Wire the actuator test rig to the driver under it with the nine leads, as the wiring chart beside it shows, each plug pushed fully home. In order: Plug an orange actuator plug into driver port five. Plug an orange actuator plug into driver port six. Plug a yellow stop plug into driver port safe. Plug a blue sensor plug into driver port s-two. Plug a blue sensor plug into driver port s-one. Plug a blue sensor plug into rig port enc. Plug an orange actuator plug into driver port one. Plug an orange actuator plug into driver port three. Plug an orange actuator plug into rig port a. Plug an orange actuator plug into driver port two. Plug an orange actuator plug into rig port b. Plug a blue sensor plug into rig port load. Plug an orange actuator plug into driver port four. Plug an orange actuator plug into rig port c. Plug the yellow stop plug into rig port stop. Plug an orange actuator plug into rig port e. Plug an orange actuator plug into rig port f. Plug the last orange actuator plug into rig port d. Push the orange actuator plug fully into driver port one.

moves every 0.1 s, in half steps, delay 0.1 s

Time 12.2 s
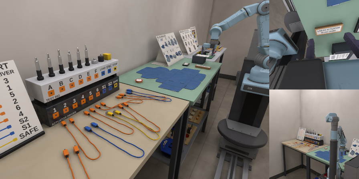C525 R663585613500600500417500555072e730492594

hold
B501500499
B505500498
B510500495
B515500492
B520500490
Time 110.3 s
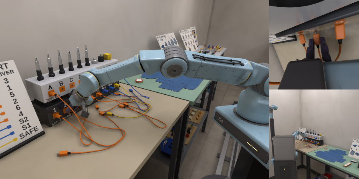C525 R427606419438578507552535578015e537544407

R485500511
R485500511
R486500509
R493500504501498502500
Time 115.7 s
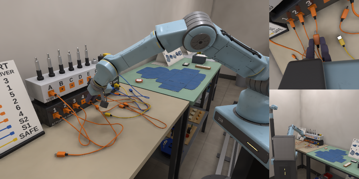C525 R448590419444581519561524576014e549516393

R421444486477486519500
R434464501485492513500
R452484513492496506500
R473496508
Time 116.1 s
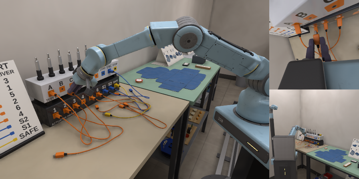C525 R432579416433575501550543575014e545521406

R493500504
hold
hold
R499496504499500498500
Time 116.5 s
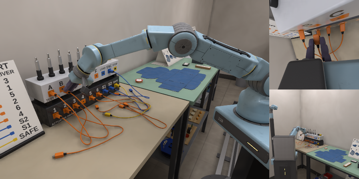C525 R429579418433574500549545575014e543524408

R499492506
R496496507
R492500506500500498500
R490500506
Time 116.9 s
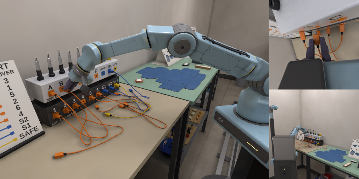C525 R429578419433575499549544575014e542525409

R488500507
R488500509
R486500509
R484500509
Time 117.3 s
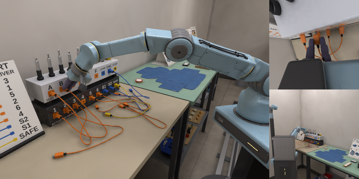C525 R427577420434576499550544575014e540530411

R484500509
hold
R493500504
R496500501
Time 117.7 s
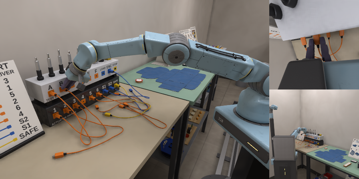C525 R425577421435576499550544575015e539534413

R500500498
R501500496
hold
hold
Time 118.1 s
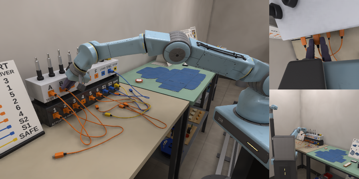C525 R425578421434575500550544575014e540532412

R500500498500498500510
R500500498500498500509
hold
hold
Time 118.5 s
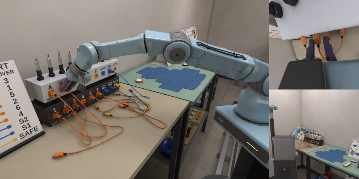C525 R425578420434575499549544575024e540532412

R506492499
R515478495
R536470506500504498500
R559476528503508495500
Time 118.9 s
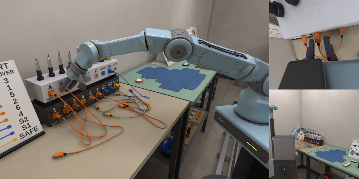C525 R427575420434575499549544575024e541528411

R577488551506510491500
R581504566509514490500
R583516575509516488500
R585518577509516486500
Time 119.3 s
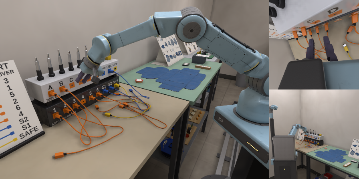C525 R440572428437578506555540573024e550510410

R586516580509516486500
R586518580509518486500
R585518577509518486500
R585518577511516486500
